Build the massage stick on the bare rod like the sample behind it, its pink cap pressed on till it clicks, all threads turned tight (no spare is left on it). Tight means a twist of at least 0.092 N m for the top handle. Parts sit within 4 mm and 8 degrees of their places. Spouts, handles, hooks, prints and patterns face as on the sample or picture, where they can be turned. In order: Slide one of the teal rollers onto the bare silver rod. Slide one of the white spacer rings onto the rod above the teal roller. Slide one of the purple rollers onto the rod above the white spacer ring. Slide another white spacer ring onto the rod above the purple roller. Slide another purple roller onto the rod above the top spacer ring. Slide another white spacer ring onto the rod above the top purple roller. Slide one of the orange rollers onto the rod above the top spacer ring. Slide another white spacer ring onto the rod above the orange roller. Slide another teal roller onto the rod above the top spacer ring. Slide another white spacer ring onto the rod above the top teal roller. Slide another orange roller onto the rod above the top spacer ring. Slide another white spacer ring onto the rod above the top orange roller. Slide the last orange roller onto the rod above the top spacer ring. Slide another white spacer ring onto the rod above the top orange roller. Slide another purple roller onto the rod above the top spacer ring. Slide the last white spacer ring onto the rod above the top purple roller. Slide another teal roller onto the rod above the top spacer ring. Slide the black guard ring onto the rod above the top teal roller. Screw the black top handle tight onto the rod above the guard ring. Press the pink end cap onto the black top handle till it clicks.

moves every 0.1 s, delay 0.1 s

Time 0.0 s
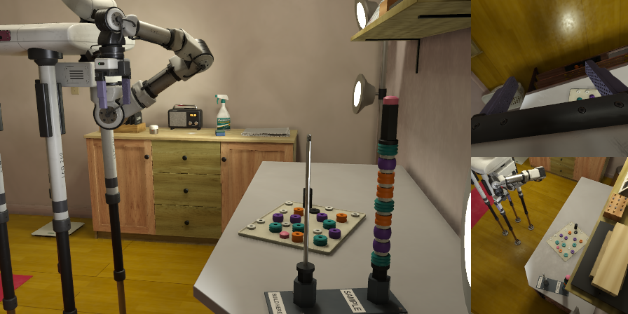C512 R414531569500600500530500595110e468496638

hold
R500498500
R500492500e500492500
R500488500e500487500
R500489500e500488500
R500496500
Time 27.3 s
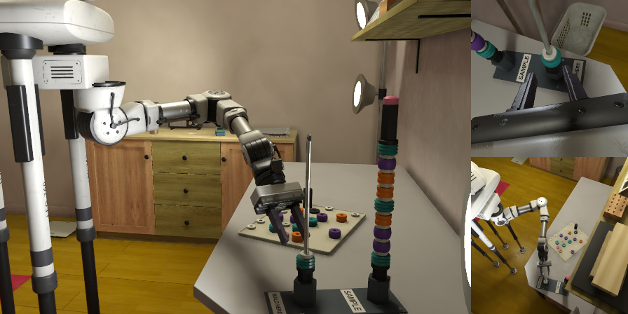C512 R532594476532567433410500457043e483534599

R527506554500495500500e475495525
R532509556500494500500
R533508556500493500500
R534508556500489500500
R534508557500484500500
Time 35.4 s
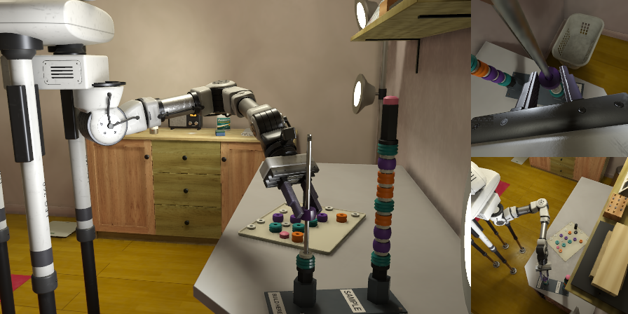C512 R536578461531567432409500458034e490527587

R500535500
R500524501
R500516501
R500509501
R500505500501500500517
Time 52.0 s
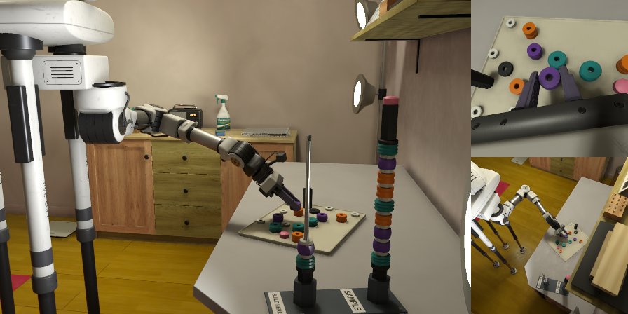C512 R548607578573567487483500402033e429548631

R493459461500511500500e509460498
R492460452500514500500e513459495
R491460448500515500500e514462493
R491461447500515500500e516463490
R491460447499515500500e517465488
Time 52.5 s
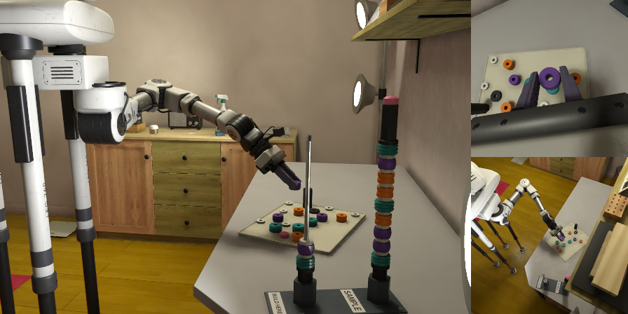C512 R543585554568567471460500408033e435527629

R490460447499514500500e516467487
R490461448500514500500e517472486
R490461448500515500500e520492490
R490461448500515500500e523501491
R490461449499515500500e525496487
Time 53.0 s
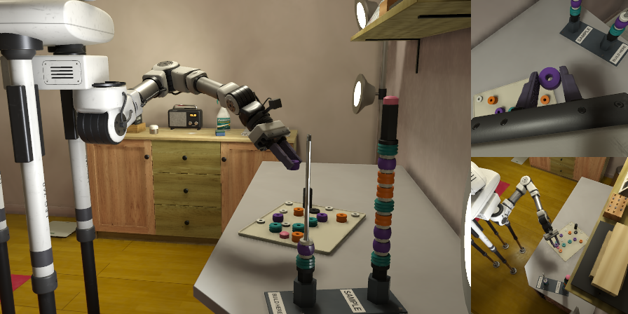C512 R537564526557567454437500422033e444513623

R490460449499515500500
R490460448500514500500
R490461449500514500500
R490461449499515500500
R490463450499516500500
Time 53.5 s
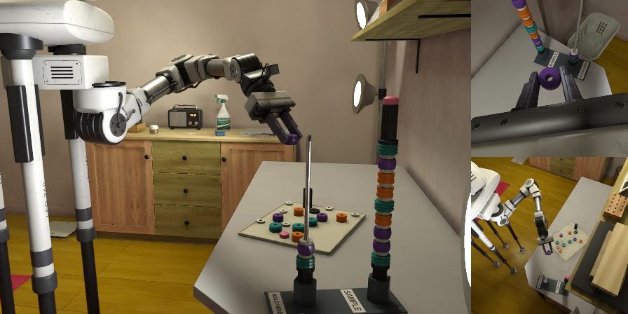C512 R532543498543567440418500442033e459508613

R491466453500515499500
R497476458500510499500e529498472
R503487465499504500500e528506474
R505495475e521508481
R506500484500500500500
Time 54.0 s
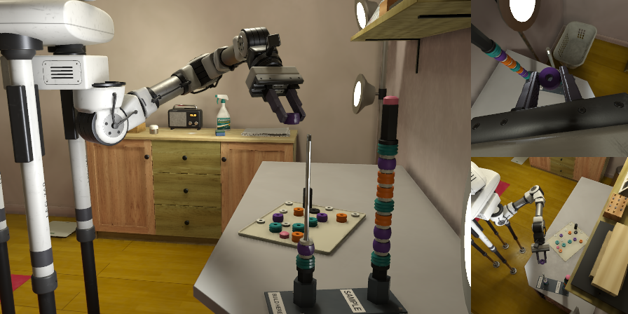C512 R530529474531567432409499458033e478509597

R504501491
R502501494
hold
hold
hold
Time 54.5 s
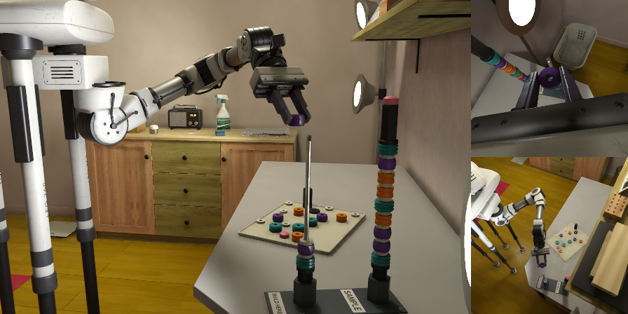C512 R531530472531567433409500458033e480508594

hold
R503500494
R506501488
R509502481
R511503477
R509504480
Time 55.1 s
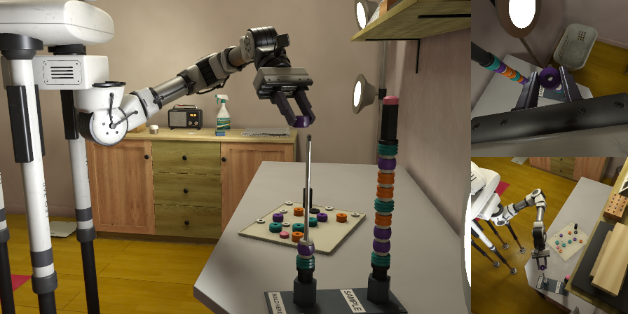C512 R533530467531567433409500458033e483508590

R506506488
R503507495
R501508499
R500511500
R500515500
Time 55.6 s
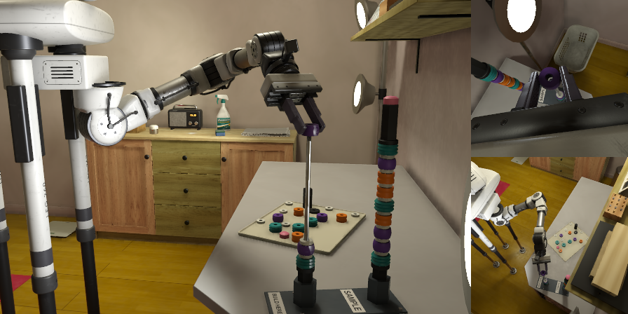C512 R536533461531567433409500458033e486508585

R500526500
R500537500
R500543500
R499546500
R500547500
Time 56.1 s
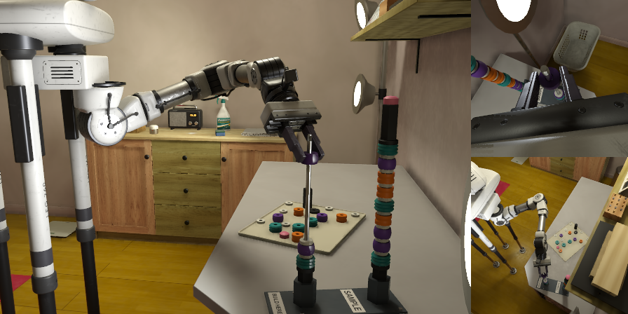C512 R536549461531567433409500458033e487514586

R500548500
R500548500
R500546500
R500539500
R499530500
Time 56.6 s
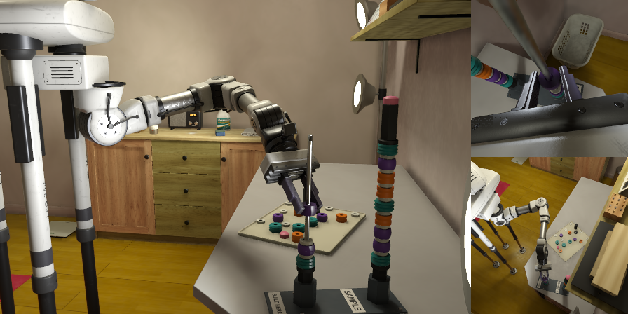C512 R536575461531567432409500458033e490524586

R499521501
R500514501
R501508501
R500504500500500500518
hold
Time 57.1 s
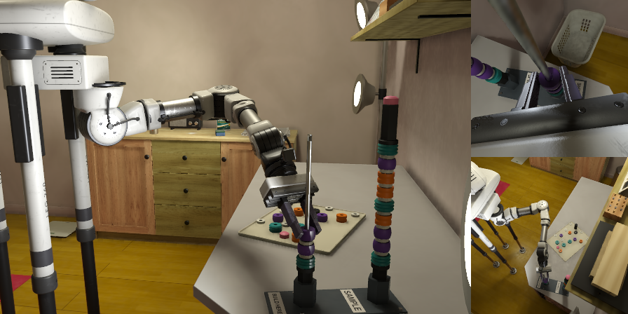C512 R536586461531567432409500458033e491531586

hold
hold
hold
hold
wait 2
R498499505
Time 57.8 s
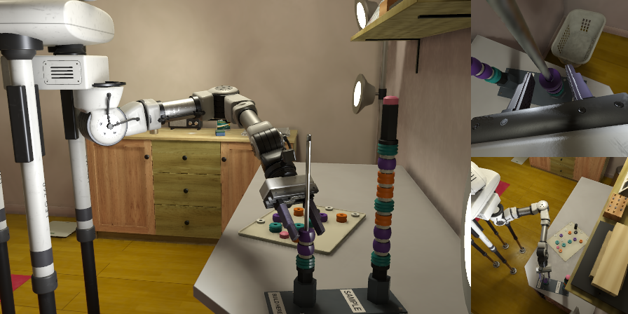C512 R536586461531567432409500458051e491531586

R495498512
R489496523
R485495533500500500484
R485496540500499500500e473490535
R487500545500498500500e469491536
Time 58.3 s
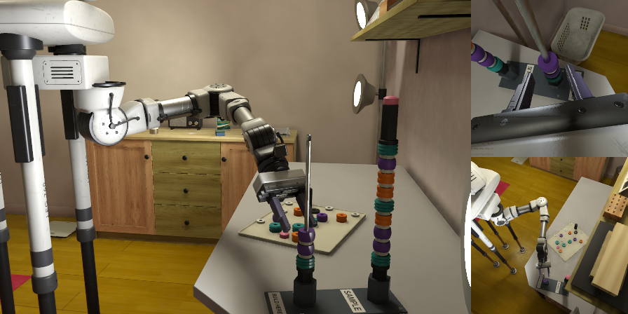C512 R532585470531567433409500458051e486529595

R489505552500497500500
R492509557500496500500
R494511560500495501500
R494512561500494501500
R493512561500494500500e449500530
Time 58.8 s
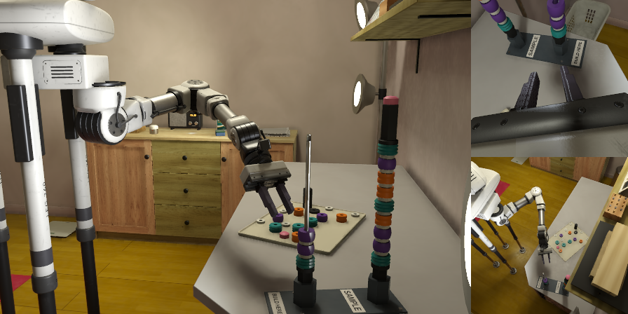C512 R527588502536567435413500451035e459528619

R494512561500494500500e449499525
R495512561500491500500
R495512562500486500500
R495512563500482500500
R496512563501480501500
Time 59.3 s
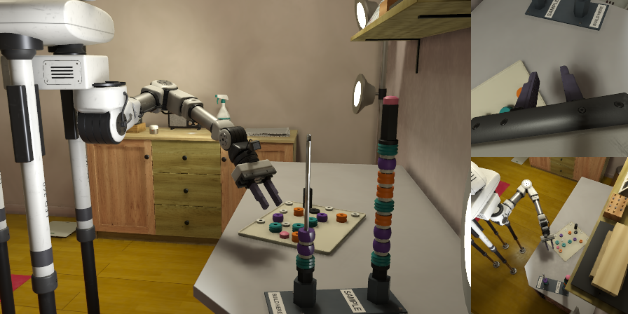C512 R524594533546566441422500438035e436528629

R496512563501478501500
R496512563500478500500
R496513559500477500500
R496514553500477500500
R497519538500485500500
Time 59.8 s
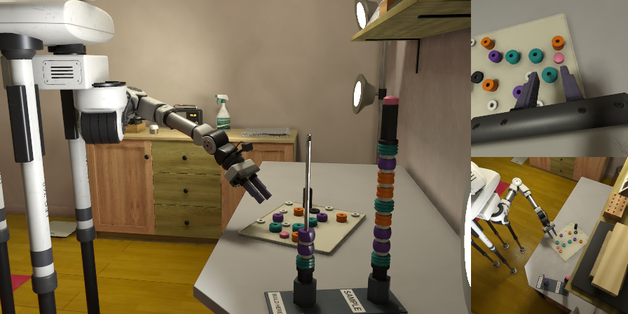C512 R522600566565567464452500412035e409536633

R498523524
R499521512
R500516504
R500511501
R500507500
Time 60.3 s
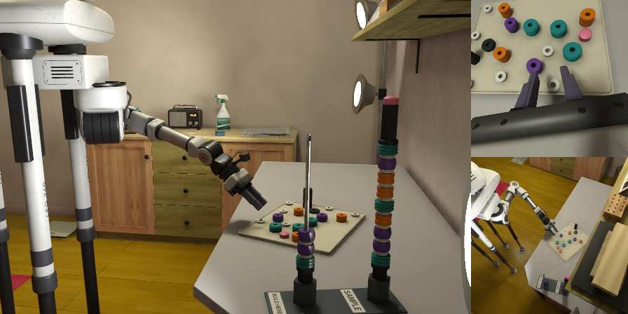C512 R521611579569567473464499407035e401547632

R500503500
hold
hold
R500505500e502501500
R500510500e501505500
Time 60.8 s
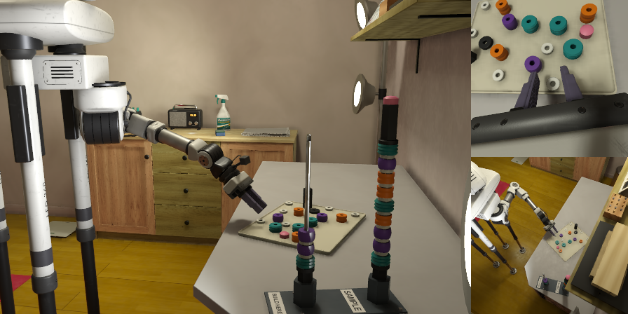C512 R521612579569567473464500407035e401548632

R500514500e502509499
R500515500e500511499
R500513500
R500510501
R500506500
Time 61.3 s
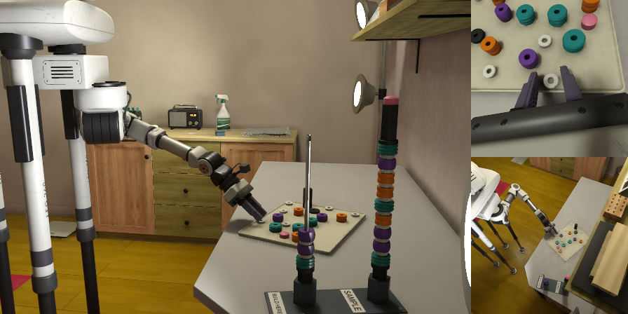C512 R521620579569567473464500407035e402553632

R500504499500500500465
R500502500
hold
hold
hold
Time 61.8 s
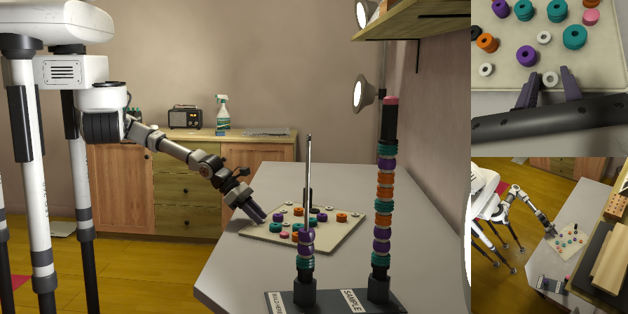C512 R521621579569567473464500407035e402554631

hold
R500499500
R500493500
R500486499
R500474498
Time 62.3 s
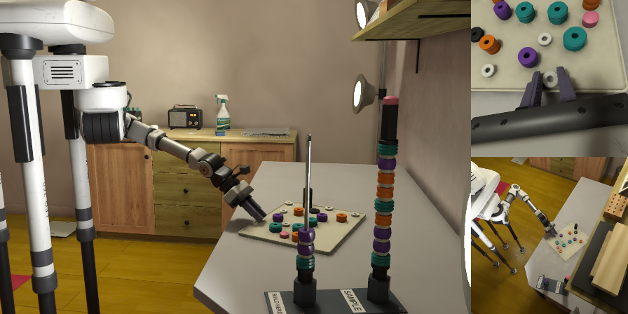C512 R521619579569567473464500407025e402553632

R501462496
R501457487500501500500e506469502
R502457476500503500500
R504457464500504500500
R505457456500504500500
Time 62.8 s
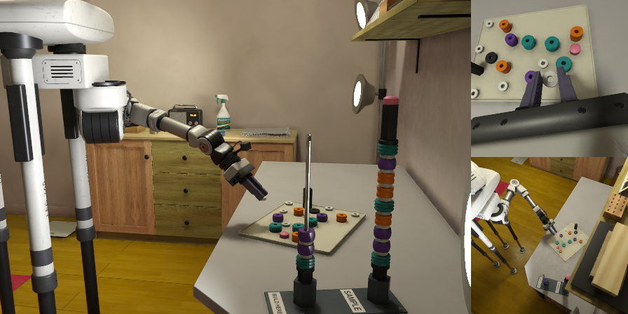C512 R521598571569567472462500407025e404540633

R505457452500504500500e532482500
R505458451500505500500e535478499
R505458451500505500500e540478495
R505458451500505500500e542476492
R505459450499505499500e542475489
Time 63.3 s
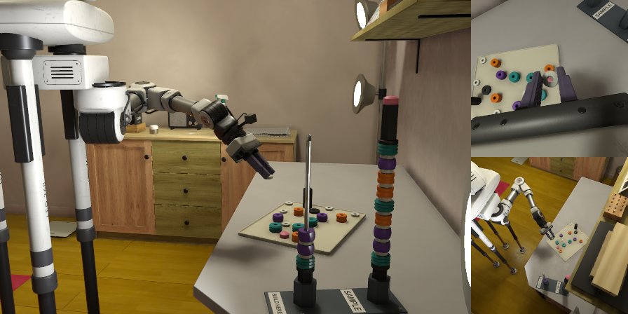C512 R524575545566568466454500411025e422529632

R506459449499506499500
R505460448500511500500
R504461447500516500500
R504462446499519499500
R503463445499520500500
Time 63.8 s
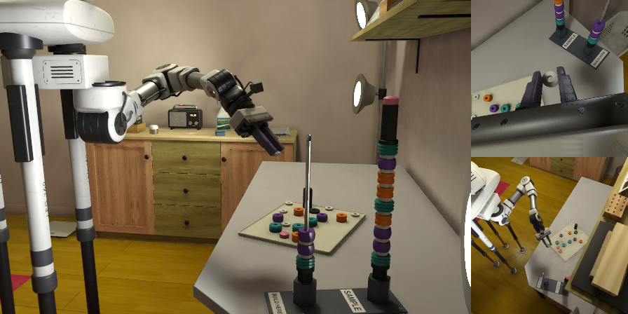C512 R526553517558567454437500422025e444515624

R503463445500520500500
R503464445500519500500
R503466447499520500500
R503470451499520499500
R505479458499513499500
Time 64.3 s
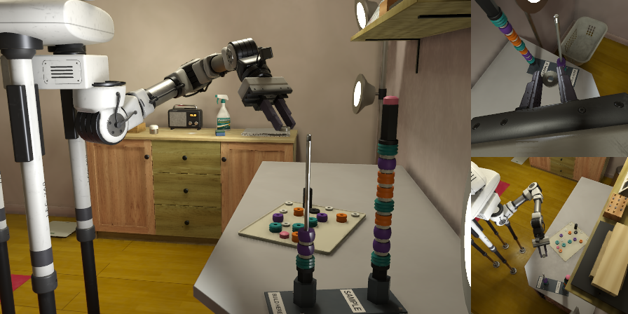C512 R527534487536567435413499450025e468512609

R508489465500505500500
R508496475
R506500483
R505501491
R503501495
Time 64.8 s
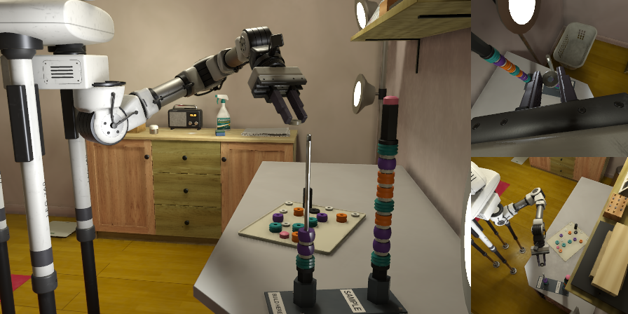C512 R531530472531567433409500458025e480510595

R502500497
hold
R500500500
hold
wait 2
R502501494
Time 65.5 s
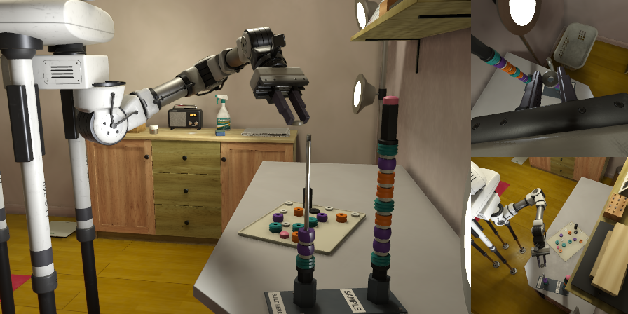C512 R531530471531567433409500458025e481509594

R506501487
R509502480
R510503477
R508505483
R505507491
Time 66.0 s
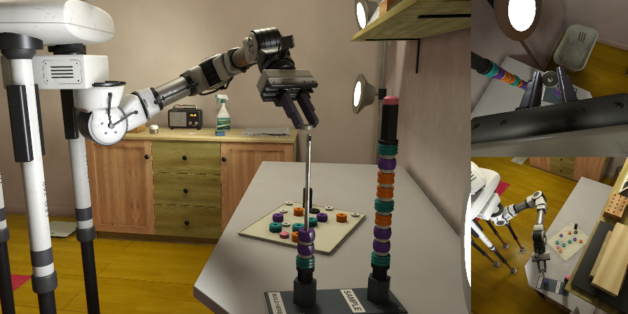C512 R535531462531567433409500458025e485508587

R502507497
R500508499
R500514500
R500522500
R500533500
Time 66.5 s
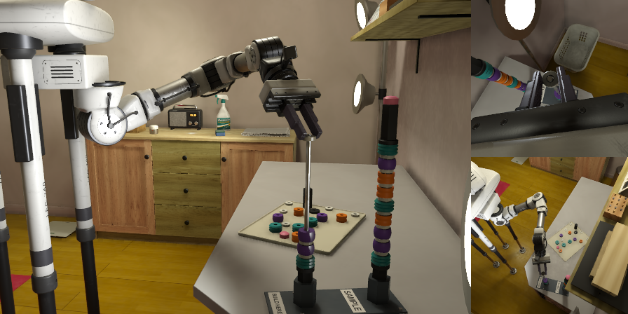C512 R536537461531567433409500458025e487510585

R500543501
R500548501
R500549500
R500549500
R499548500
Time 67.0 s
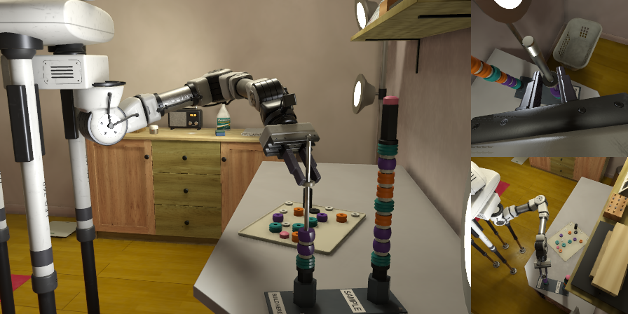C512 R536561461531567433409500458025e488518587

R500542500
R500534500
R500524500
R499515500
R500508500
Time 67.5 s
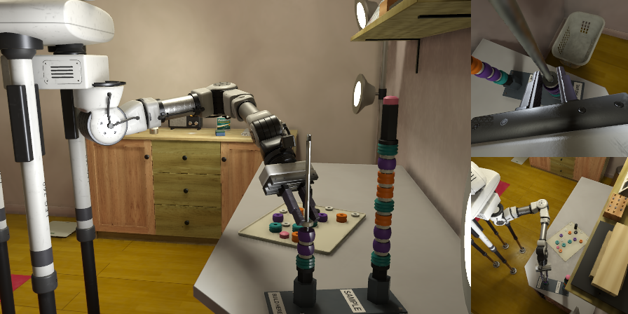C512 R536580461531567433409500458025e491528587

R500505500500500500518
hold
hold
hold
hold
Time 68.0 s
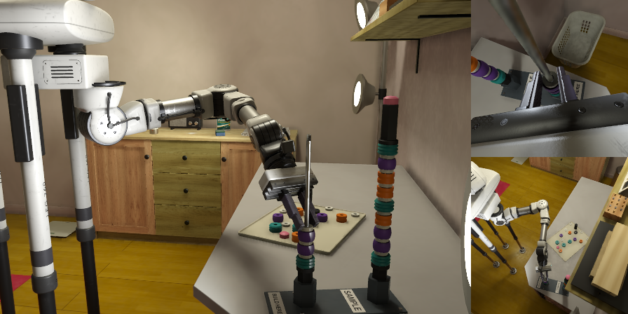C512 R536581461531567432409500458039e491530587

hold
hold
hold
R497499506
R494498514
R489496526
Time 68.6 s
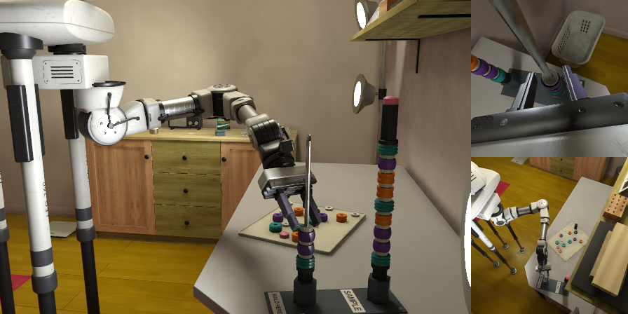C512 R535581464531567433409500458043e489529590

R486495536500499500497
R490499545500494500500
R497506551500488500500
R506514557500481500500
R513520561500475500500
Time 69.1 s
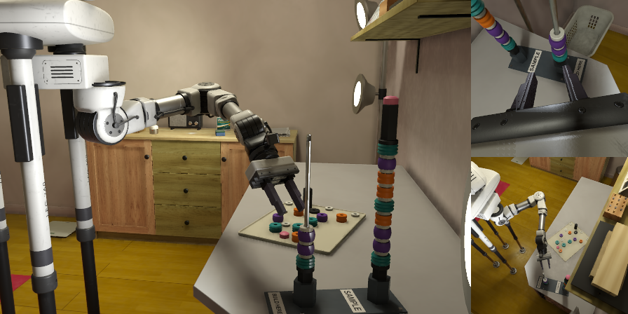C512 R531582486540567437416500446040e477529605

R516523563500474501500e468525528
R516523563501476501500
R514523562501483500500e466516523
R513523561500489500500
R513523560500492500500e465506518
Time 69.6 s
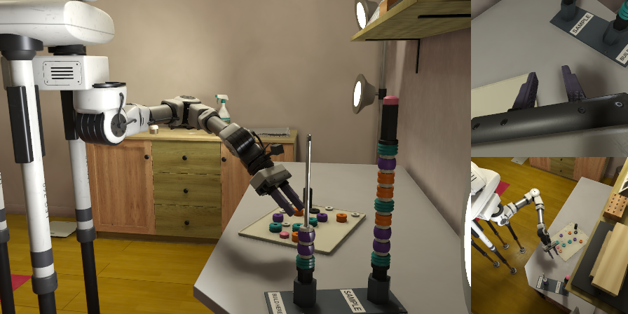C512 R539594520561567457443500418040e459540620

R512524555500493500500e470505514
R509527541e479509509
R505529526501498500500e489513504
R503524513e495515501
R501517505500499500500e498511500
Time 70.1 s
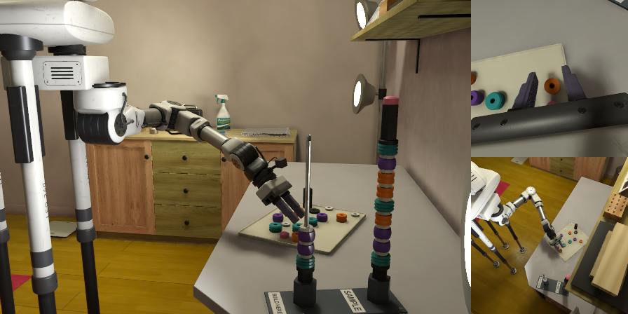C512 R544608542564567463450500413040e445545627

R500511502e500507499
R500507500e499507500
R500503500e499505500
R500501500e500501500
hold
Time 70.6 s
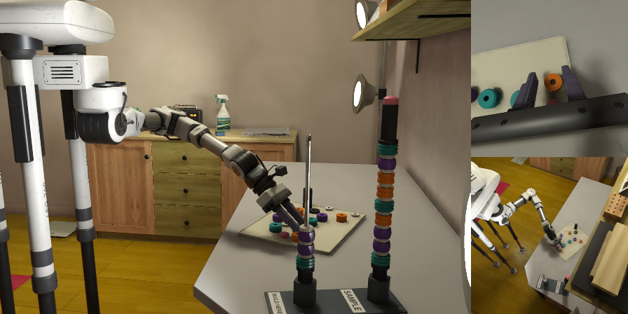C512 R544613543565567463451499413040e445550627

hold
R500504499
R499509499
R499513499
R500515500
